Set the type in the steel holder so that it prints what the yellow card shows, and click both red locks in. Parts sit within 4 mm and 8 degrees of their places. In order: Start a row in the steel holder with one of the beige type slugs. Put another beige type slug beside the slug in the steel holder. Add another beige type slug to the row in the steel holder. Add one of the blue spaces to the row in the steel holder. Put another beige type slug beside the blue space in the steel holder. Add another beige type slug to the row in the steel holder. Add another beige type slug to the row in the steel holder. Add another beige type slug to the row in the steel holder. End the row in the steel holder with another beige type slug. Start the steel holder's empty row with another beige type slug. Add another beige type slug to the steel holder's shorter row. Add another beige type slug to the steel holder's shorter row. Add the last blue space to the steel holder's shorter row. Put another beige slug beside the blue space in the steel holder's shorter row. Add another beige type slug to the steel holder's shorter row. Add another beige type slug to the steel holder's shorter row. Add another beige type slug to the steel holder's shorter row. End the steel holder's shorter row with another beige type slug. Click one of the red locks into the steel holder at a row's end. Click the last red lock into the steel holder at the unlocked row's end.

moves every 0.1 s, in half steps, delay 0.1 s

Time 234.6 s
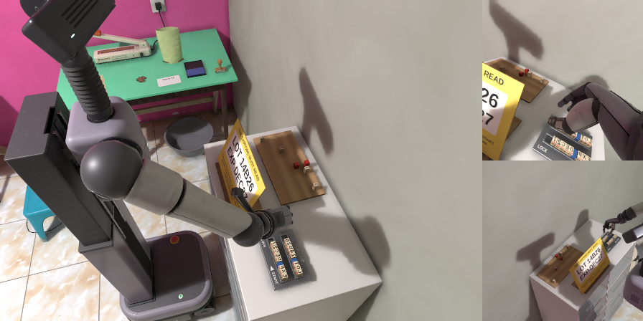C550 R516683358488586549597500524012t513522604i513557605m505536562r492533555e446594329

R506400638494496499500e470456711
R517426653492496499500e476484691
R532458660492496499500
R546490661490496499500
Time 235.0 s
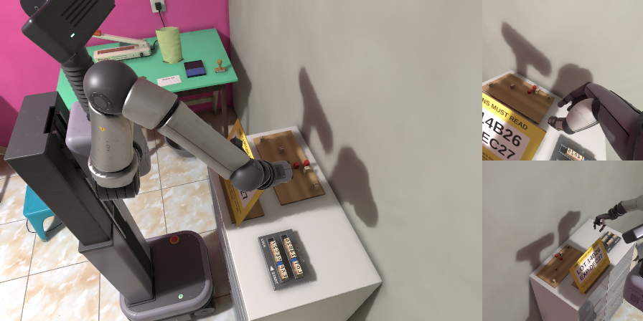C550 R517665378488588545597500526013t513522604i513557605m505537562r492533555e442584363

R559524652492496497500
R568554641492496497500e567540559
R575582624494496497500
R577606606494496497500
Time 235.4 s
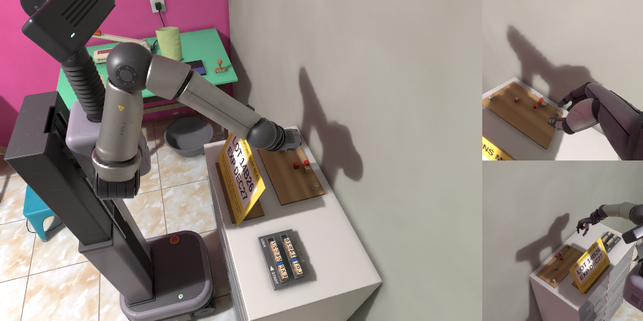C550 R527668405488591539596500529013t513522604i513557605m505537562r492533555e450590381

R572626586
R564640567496498498500e610588515
R552644548e601592508
R539636531e588590501
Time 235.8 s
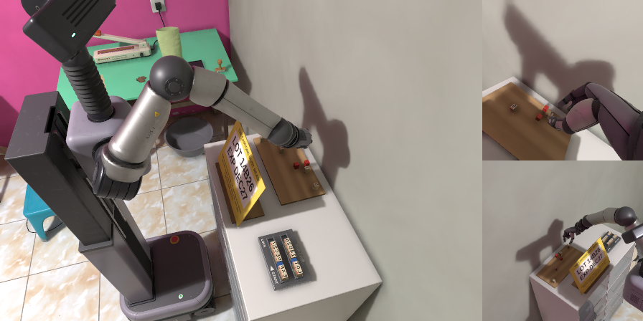C550 R537685418487592537595501531013t513522604i513557605m505537562r492533555e463600384

R528620518e570578494
R517596507498502496500
R508572501
R504552500
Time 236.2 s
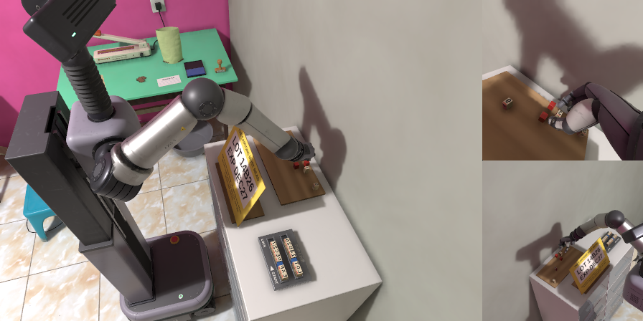C550 R543706423487592536595501531013t513522604i513557605m505537562r492533555e476613385

R500536500
R500524500
R500514500500500500500
hold
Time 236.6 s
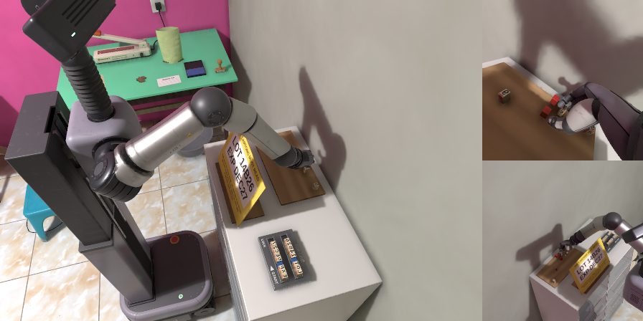C550 R543713423489593535595500531013t513522604i513557605m505537562r492533555e479618385

hold
R498500500
hold
hold
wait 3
